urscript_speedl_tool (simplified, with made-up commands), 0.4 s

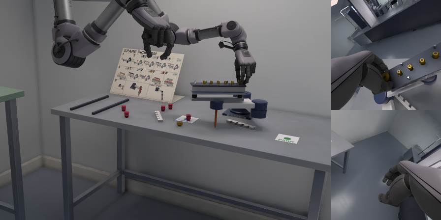R -20 156 1120, 1 100 0, 89 -1 -46, 32, tips 15 23 124, 23 71 125, 5 71 125, -11 40 66, -27 37 59. L 347 335 1647, 0 100 0, -26 0 97, 22, tips 15 -29 124, 22 -65 125, 5 -66 125, -11 -40 65, -27 -38 59. Base. Camera 564, 1 28 96, 100 -3 0

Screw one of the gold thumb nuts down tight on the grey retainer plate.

right: speedl(in_tool([0.000, 0.000, 0.000, 0.00, 0.00, 0.00]), a=5)
right: rq_move(169)
right: set_thumb([0.000, 0.000, 0.000])
right: set_index([0.000, 0.000, 0.000])
right: set_middle([0.000, 0.000, 0.000])
right: set_ring([0.000, 0.000, 0.000])
right: set_little([0.000, 0.000, 0.000])
left: speedl(in_tool([0.001, -0.001, 0.001, 0.00, 0.00, 0.44]), a=5)
left: rq_move(244)
left: set_thumb([0.008, -0.051, -0.029])
left: set_index([-0.003, 0.029, -0.012])
left: set_middle([0.000, 0.027, -0.014])
left: set_ring([0.000, 0.000, -0.007])
left: set_little([0.000, 0.000, -0.008])
set_base([0.000, 0.000, 0.000])
